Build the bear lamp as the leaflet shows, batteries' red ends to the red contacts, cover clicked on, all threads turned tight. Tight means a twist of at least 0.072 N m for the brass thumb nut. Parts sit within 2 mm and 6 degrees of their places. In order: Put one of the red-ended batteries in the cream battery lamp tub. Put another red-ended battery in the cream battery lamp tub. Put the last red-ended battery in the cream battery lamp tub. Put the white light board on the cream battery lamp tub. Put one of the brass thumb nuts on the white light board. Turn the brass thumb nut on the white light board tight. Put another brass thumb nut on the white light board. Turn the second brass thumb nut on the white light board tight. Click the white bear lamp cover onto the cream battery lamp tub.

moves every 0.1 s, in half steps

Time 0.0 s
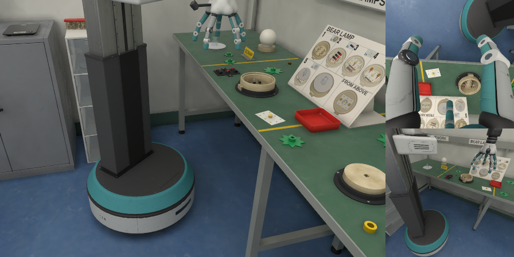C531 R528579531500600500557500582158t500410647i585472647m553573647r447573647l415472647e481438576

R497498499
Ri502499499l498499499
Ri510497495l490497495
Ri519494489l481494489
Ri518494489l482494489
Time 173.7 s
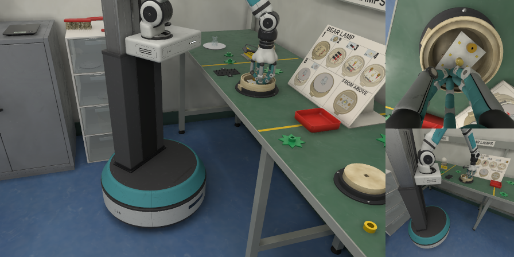C531 R580635576501600500598499482008t500487647i512496647m508510647r494509646l488496647e511501602

R496506498500608500500
R497506499500608500500t500502499r495502503
R497506499500608500500i497502498r495503503
R496506498500608500500r495503503
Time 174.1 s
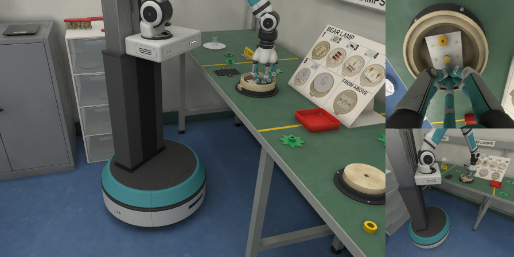C531 R580635576500600500557500418008t500488647i512496646m508510647r494508646l487495647e511501602

R496506498500608500500i499501500
R497506499502608499500r495504503
R497506499502608499500t500502499
R497506499500608500500r495504503
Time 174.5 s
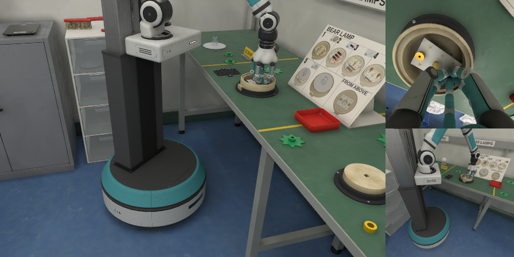C531 R580635575501600500483500401008t500488647i512496647m508511647r493508646l487495647e511501602

R497506499500608500500
R497506499502608499500r495505504l502501500
R497506499502608499500l503501499
R497506499500608500500
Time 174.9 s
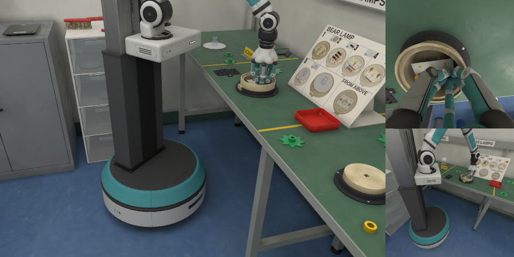C531 R580635575500600500419500441008t500488647i512497647m507511647r493509646l487496647e511501602

R497506499500608500500t500500499
R497506499502608499500t500499500r495505503l504501498
R497506499502584499500
R497506499499544498500r495505503
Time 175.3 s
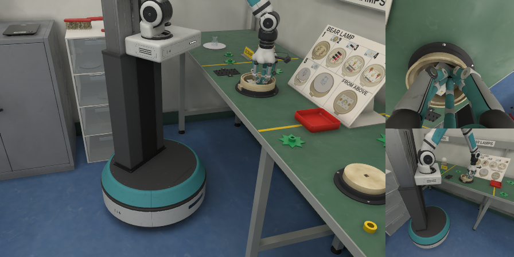C531 R580635576500600501400500509009t500487646i512497647m508511647r493510646l488496647e511501602

hold
Rt500501500
Rl504501498
R497504499
R497498499
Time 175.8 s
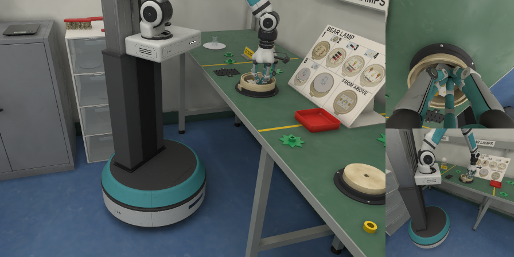C531 R580635576501600500401501514009t500488647i512497647m508511647r493510647l488496647e511501602

R497494499500478500500
R497494499500436500500r499500501l501500500
R497496499500408500500r503497498l500499500
R497498499500398500500r504496497
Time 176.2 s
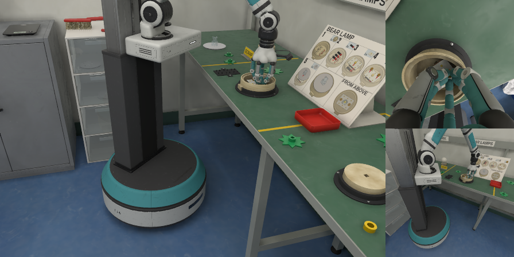C531 R580635576500600500406500466011t500488647i512497647m507511647r490512648l489496647e511501602

R497498499500394500500
R497498499500394500500
R497498499500396500500
R497498499500396500500
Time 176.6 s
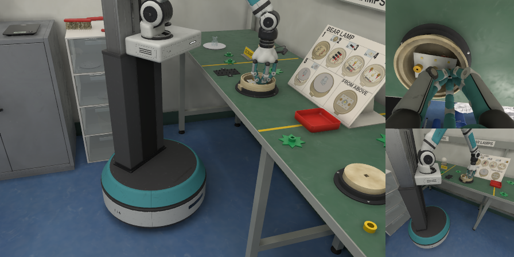C531 R579635576500600500457500410010t500488647i512497647m507511647r492511647l488496647e511501602

R497498499500394500500
R499498498500394500500
R499498498500396500500
R497498499500396500500
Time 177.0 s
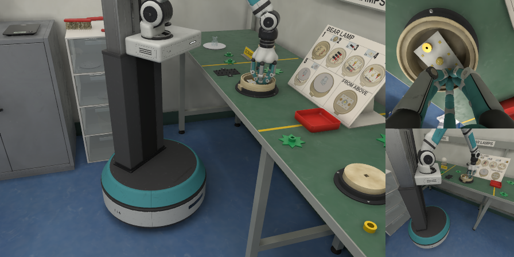C531 R580635575500600500533500406010t500488647i512497647m507511647r492511647l488496647e511501602

R497498499500394500500
R498498501500394500500
R498500501500396500500
R497500499500396500500
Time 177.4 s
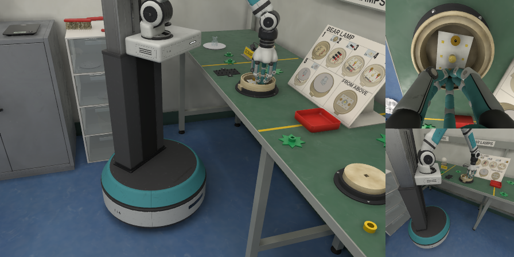C531 R580635576500600500590500456010t500488647i512497647m507511647r492511647l488496647e511501602

R497498499500394500500
R497498499500394500500
R497498499500396500500
R497498499500396500500
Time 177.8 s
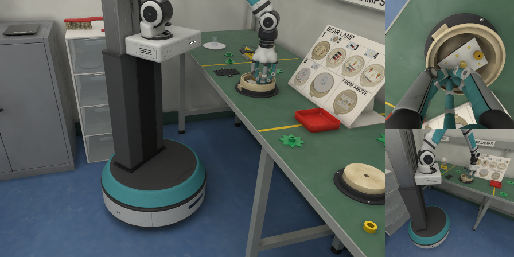C531 R580635576500600500595500531010t500488647i512497647m507511647r492511647l488496647e511501602

R497498499500394500500
R497498499500394500500
R497498499500396500500
R497498499500396500500
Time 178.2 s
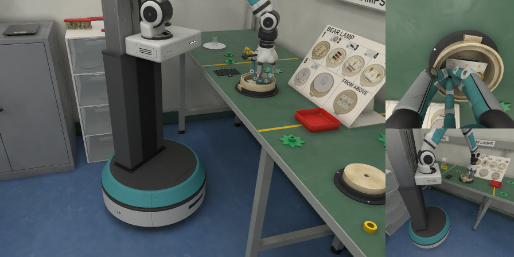C531 R579635576500600500546500589010t500488647i512497647m507511647r492511647l488496647e511501602

R497498499500394500500
R499498498500394500500
R499498498499396498500
R497498499499396498500
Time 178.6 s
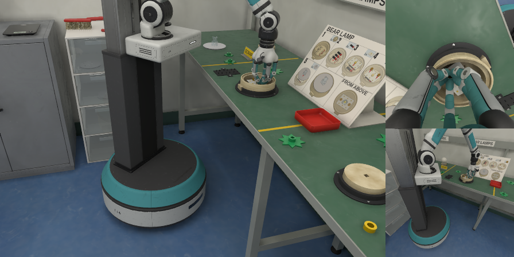C531 R580635575500600500470500596010t500488647i512497647m507511647r492511647l488496647e511501602

R497498502500394500500
R498498501500394500500
R497502499500422500500
R497508499500464500500
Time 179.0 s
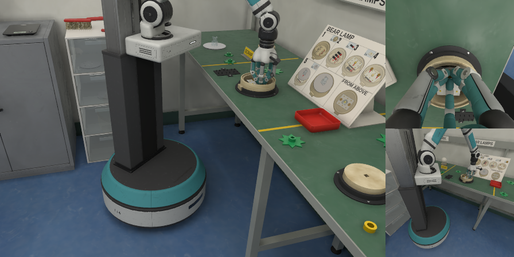C531 R579635576500600500419500559010t500488647i512497647m507511647r492511647l488496647e511501602

R497510499500518500500
R497506499500568500500r501499500
R497504499500598500500
R497504499500606500500m499499499
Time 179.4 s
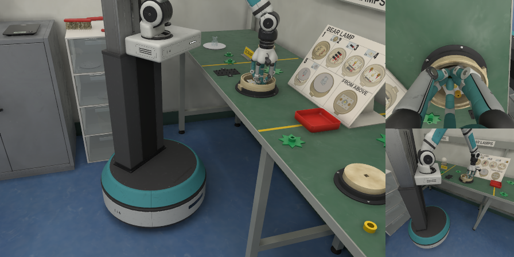C531 R580635576500600500457500590009t500488647i512497647m508511647r493511647l489496646e512501602

R497504499500608500500i499500500l500500501
R499504498500608500500m499498499r500498500
R499504498500608500500
R497504499500608500500i499500499
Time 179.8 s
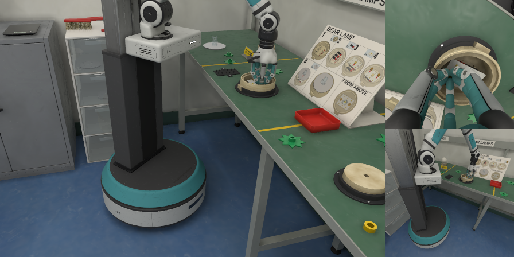C531 R580635576500600500533500594009t500488647i512496647m508510647r494510647l489496647e512502602

R497506499500608500500m498498499
R499506498500608500500
R499504498500608500500r499498499
R496504498500608500500m497498499l500500499
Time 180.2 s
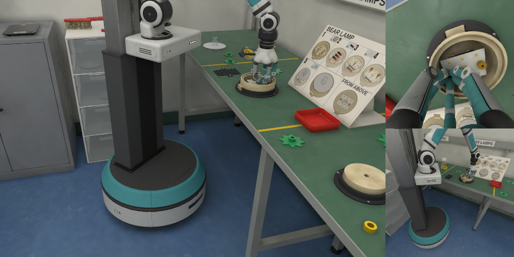C531 R580636576500600500590500544009t500488647i512496647m508510647r494510647l489496647e512502602

R496504498500608500500
R497504499500608500500i498501499
R499504498500608500500
R498504497500608500500r499498500
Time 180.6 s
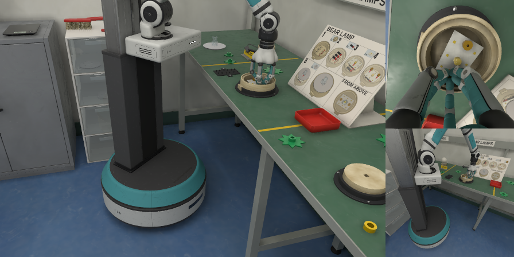C531 R580636576500600500595500468008t500487647i512496647m508509647r493510646l488496646e512502602

R496504498500608500500m497499498
R496504498500608500500
R496504498500606500500i498502499r499499500
R497504499500606500500m497500499l501501500
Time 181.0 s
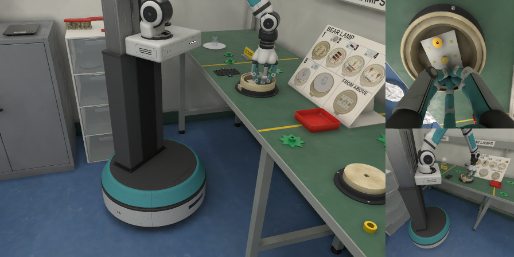C531 R580636576500600500546500411008t500487647i512496647m507509646r493509646l488496647e512502602

R497504499499608498500
R496504498499608498500t500502499i498502499m499500500
R496504498500608500500m501500501
R497504499500608500500
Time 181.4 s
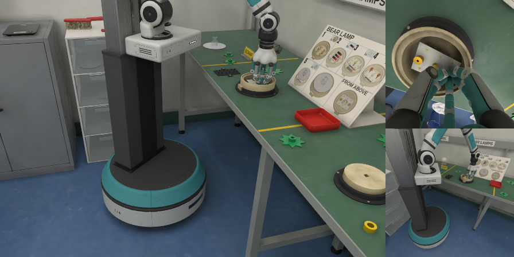C531 R580636576500600500470500405008t500488647i512496647m507510647r492509647l488496647e512502602

R497504499500608500500
R497504499500608500500l502501499
R497504499500608500500i498501499
R497504499499608498500r500499500
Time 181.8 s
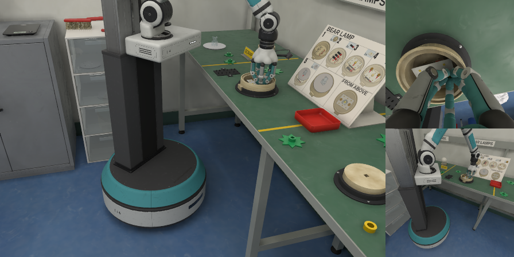C531 R580636576500600500412500453009t500488647i511496647m507510647r492510647l488496647e512502602

R497504499499608498500m500500499
R497504499500606500500l503501499
R499504498502576499500i499500500m500499499
R499504498500536500500
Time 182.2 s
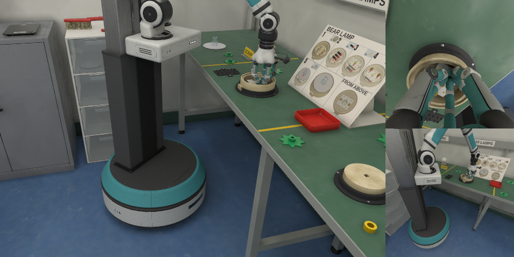C531 R580636576500600500401500513009t500488646i512497647m507511646r493510647l488497647e512502602

hold
Rt500501500
Rt500499500
R496500498t500499500m499498500r500497499
R496494498t500500499
R497492499499470498500t500501500m499499500
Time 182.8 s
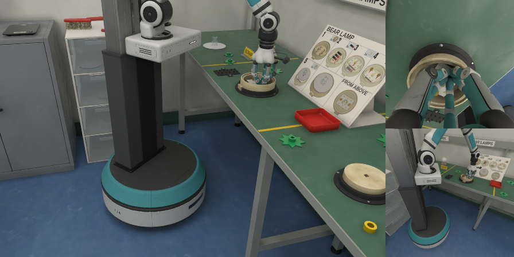C531 R579635576500600500401500514009t500487647i512496647m507510647r492510647l488496647e511501602

R499494498499428498500t500501500i500500499r500499500
R497496499500402500500l501500500
R497498499500396500500r501500500
R497498499500396500500i499500500l500500499
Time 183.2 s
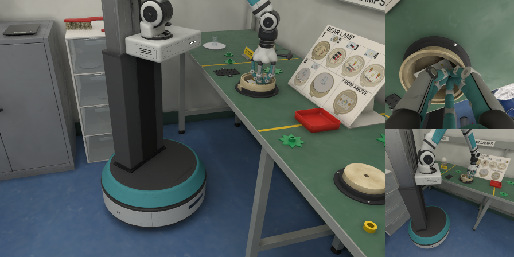C531 R580635575500600500412500453009t500487647i512496646m507510647r492510647l488496647e511501602

R497498499500396500500
R497498499500394500500
R497500499500394500500
R497500499500394500500l501500500
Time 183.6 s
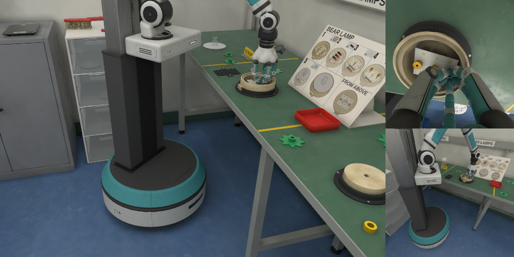C531 R580635575500600500470500405009t500487647i512496647m507510647r493510647l488496647e511501602

R498498501500396500500
R498498501500396500500
R497498499500394500500
R497498499500394500500
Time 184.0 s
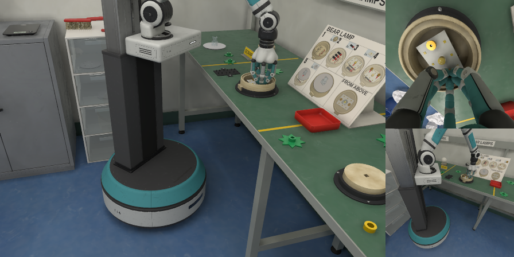C531 R580635576500600500546500411009t500487647i512496647m507510647r493510647l488496647e511501602

R497498499500396500500
R497498499500396500500
R497498499500394500500
R499498498500394500500
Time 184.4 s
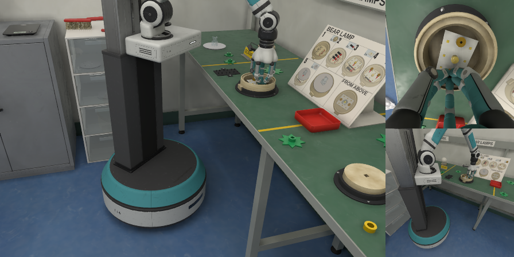C531 R579635576500600500595500468009t500487647i512496647m507510647r493510647l488496647e511501602

R499498498500394500500
R497498499500396500500
R497498499500396500500
R497498499500394500500
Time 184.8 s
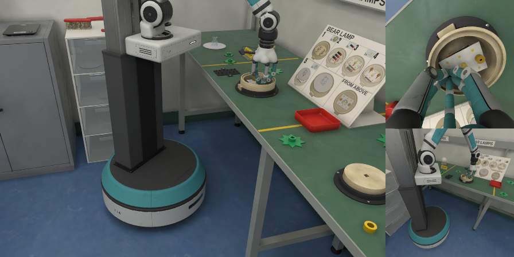C531 R580635575500600500590500544009t500487647i512496647m507510647r493510647l488496647e511501602

R497498499499394498500
R497498499499396498500
R498498501500396500500
R498498501500394500500
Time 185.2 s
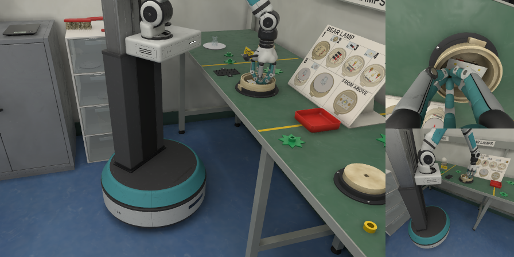C531 R580635576500600500533500594009t500487647i512496647m507510647r493510647l488496647e511501602

R497498499500394500500
R497498499499394498500
R497498499499396498500
R497498499500396500500
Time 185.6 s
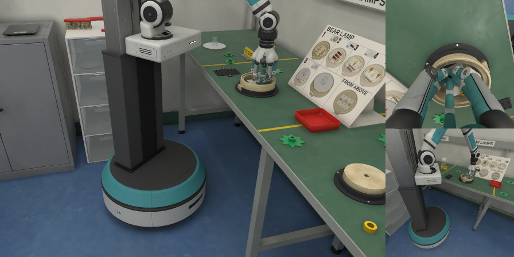C531 R580635576501600500457500590009t500487647i512496647m507510647r493510647l488496647e511501602

R497500499500398500500
R499504498500430500500
R497508499
R497508499500528500500
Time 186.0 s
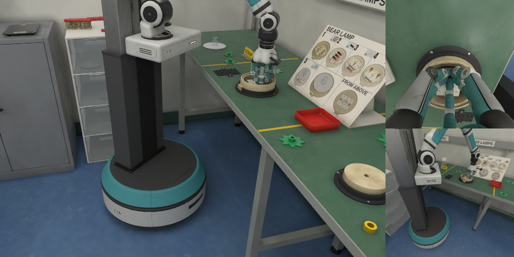C531 R580635576500600500419500559009t500487647i512496647m507510647r493510647l488496647e511501602

R497506499500576500500
R499506498500600500500
R499506498500608500500l501501500
R497506499500608500500
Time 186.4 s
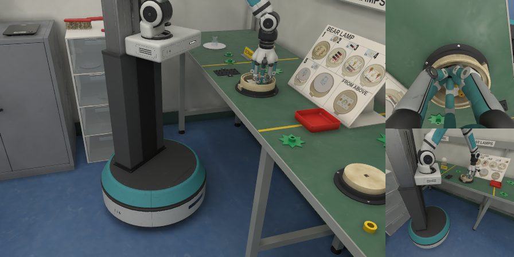C531 R580636576500600500470500595009t500487647i512496647m508510647r493510647l488496647e512502602

R497506499499608498500r499500500
R499506498499608498500
R499506498500608500500
R499506498501608502500m498501500l500501499
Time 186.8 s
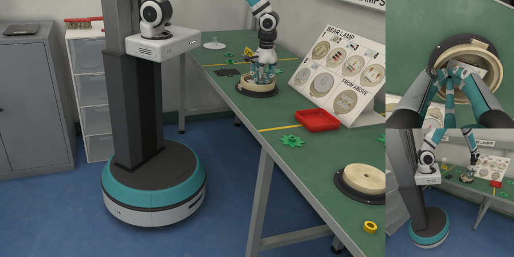C531 R580636576501600500545500589009t500487647i512496647m508509647r493510646l489496647e511501602

R499506498500608500500
R499506498500608500500i499501499
R499506498500608500500m498501500
R499504498500608500500
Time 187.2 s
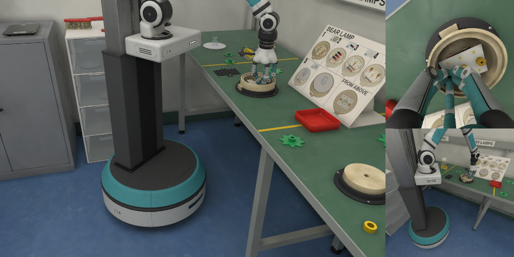C531 R580636576500600500595500532008t500487647i512495647m508509646r493510646l488496646e512502602

R499504498500608500500l501500500
R498504497500608500500i498502499m497502500
R498504497500608500500
R499504498500608500500
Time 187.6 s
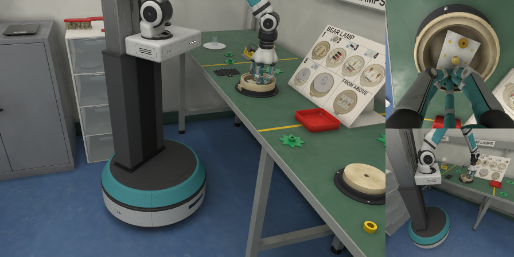C531 R580636576500600500590500456008t500487647i512496647m508509646r493510646l488495647e512502602

R499504498500608500500t500501499r499500501
R496504498500608500500t500502499l501501500
R496504498500608500500
R496504498500608500500i498502499
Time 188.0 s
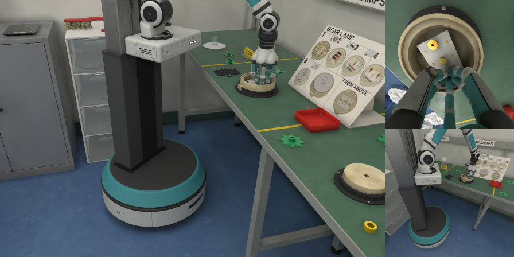C531 R580636576500600500533500406009t500487647i512496647m507510646r492510647l488495647e512502602

R498504497500608500500l501502500
R497504499500608500500l501502499
R497504499500608500500
R497504499499606498500m500499500r501500499
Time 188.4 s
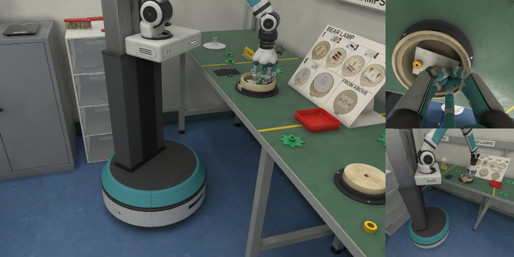C531 R580636576500600500457500410009t500488647i511497646m506511647r492510647l488496647e512502602

R496504498499606498500
R496504498500608500500t500502499r501499499
R499504498500608500500m500499500r501499499l502501499
R499504498500608500500i498501500
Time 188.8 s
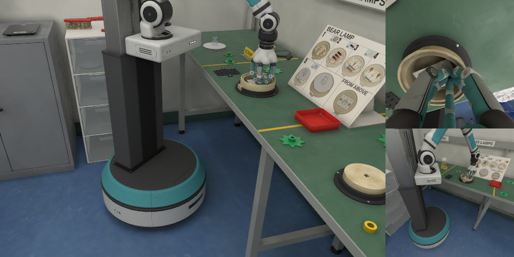C531 R580636576500600500406500465009t500488646i511497646m507511647r492511647l488497647e512502602

R497504499500604500500m501499500
R496504498500570500500t500501500m501498500r502498499
Rt500500501l503500499
Rt500500501i499501499r502497499
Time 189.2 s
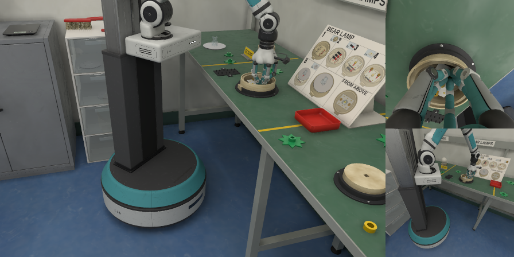C531 R580636576500600500401500514009t500488647i511497647m507511647r492511647l488497647e512502602

R497504499500502500500t500500499
Rt500500499
R497498499i499500499m500498499
R497494499500498500500l503500499
R499494498499462498500
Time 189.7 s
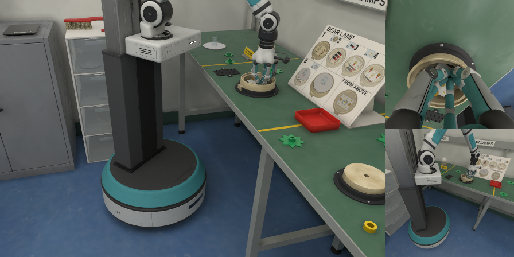C531 R580635576500600500401500510009t500487646i512496647m507510647r493510647l489496647e511501602

R499494498499422498500i499500500m500499500r500499500l501500500
R497496499500400500500i499500500
R496498501500396500500i499500500m499500500l500500499
R497498499500396500500i500500499r500500499l500500499
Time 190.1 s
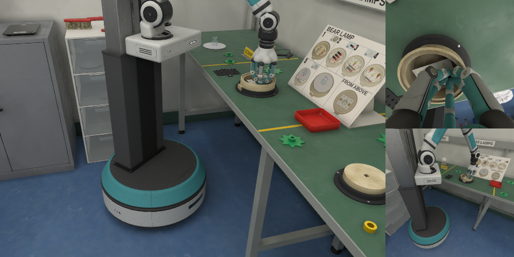C531 R580635576500600500419500442009t500487647i512496647m507510647r493510647l488496647e511501602

R497498499500396500500
R497498499500394500500
R497498499500394500500l501500500
R497498499500396500500i499500500
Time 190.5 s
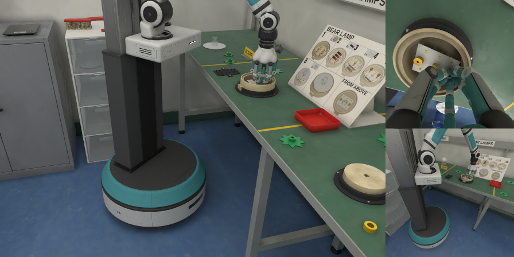C531 R580635576500600500483500401009t500487647i512496646m507510647r492510647l488496646e511501602

R497498499500396500500
R497498499500394500500
R499498498500394500500
R499500498500396500500
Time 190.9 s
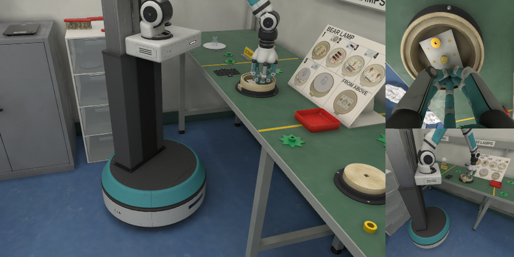C531 R580635575500600500557500418009t500487647i512496647m507510647r492510647l488496647e511501602

R497500499500396500500
R497498499500392500500
R498496501500390500500
R498498501500392500500
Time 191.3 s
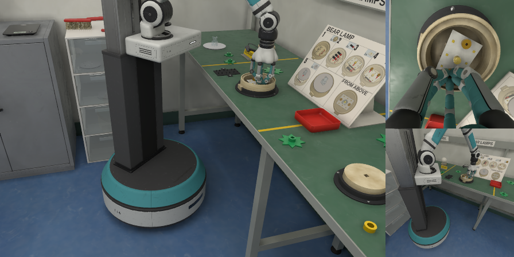C531 R580635576500600500599500483009t500487647i512496647m507510647r492510647l488496647e511501602

R497498499500394500500
R497498499500396500500
R497498499500396500500
R497498499500394500500
